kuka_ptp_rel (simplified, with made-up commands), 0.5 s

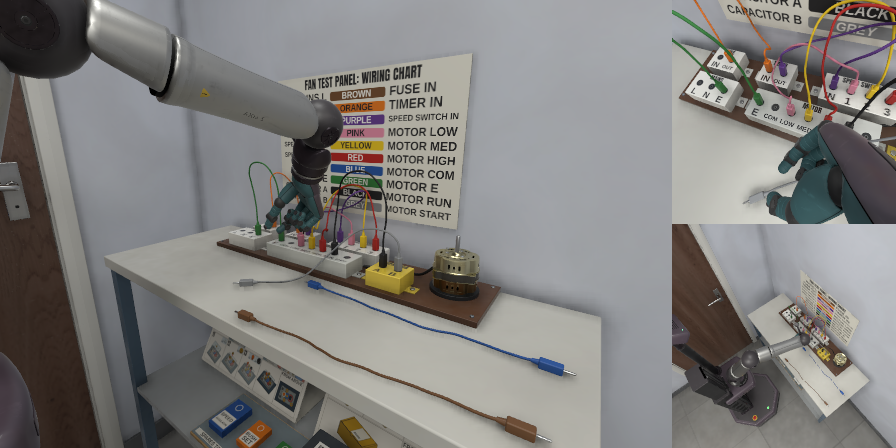R joints 39 33 30 75 17 72 -7, 559 -46 126, -42 53 -74, 89 10 -44, 12, tips 15 28 124, 15 66 125, 6 43 74, -10 40 66, -22 39 59. Torso joints 536. Base. Camera 107 -543 302, 77 59 -25, 60 -80 0

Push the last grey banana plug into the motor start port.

PTP_REL {A1 2.66, A2 2.56, A3 3.51, A4 0.18, A5 8.60, A6 7.55, A7 -22.59}
GRIP(12.1)
